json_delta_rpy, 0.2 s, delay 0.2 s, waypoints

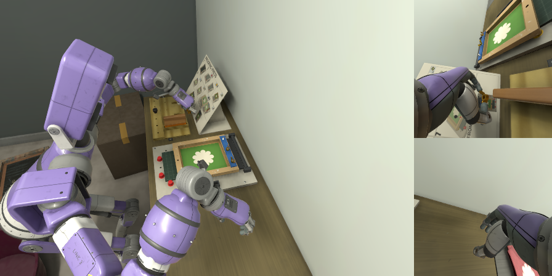R 551 -327 192, 0 0 -100, 91 -41 0, 46, tips 15 17 125, 21 77 126, 4 77 126, -13 77 122. L 538 338 92, 31 26 -92, -64 77 0, 18, tips 17 -24 107, 17 -68 108, 7 -45 63, -10 -42 56. Base. Camera 412 -585 822, 16 69 -71, 97 -23 0

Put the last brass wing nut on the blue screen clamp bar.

{"right": {"position": {"x": 0.0, "y": -0.1, "z": -0.2}, "rotation": {"roll": 0.1, "pitch": 0.0, "yaw": 0.0}, "thumb": {"thumb_x": -0.1, "thumb_y": -0.7, "thumb_z": 0.0}, "index": {"index_x": -0.1, "index_y": -0.7, "index_z": 0.0}, "middle": {"middle_x": 0.0, "middle_y": 0.1, "middle_z": 0.0}, "ring": {"ring_x": 0.0, "ring_y": -0.7, "ring_z": -0.1}}, "left": {"position": {"x": 21.3, "y": -47.4, "z": 11.0}, "rotation": {"roll": 0.0, "pitch": 0.0, "yaw": 5.0}, "grip": 0.02, "thumb": {"thumb_x": -0.1, "thumb_y": -3.9, "thumb_z": -1.7}, "index": {"index_x": 1.1, "index_y": 7.1, "index_z": -2.4}, "middle": {"middle_x": 0.0, "middle_y": 0.0, "middle_z": -0.1}, "ring": {"ring_x": 0.0, "ring_y": 0.0, "ring_z": -0.1}}, "base": {"forward": 0.3, "left": 0.0, "turn_left": 0.0}}
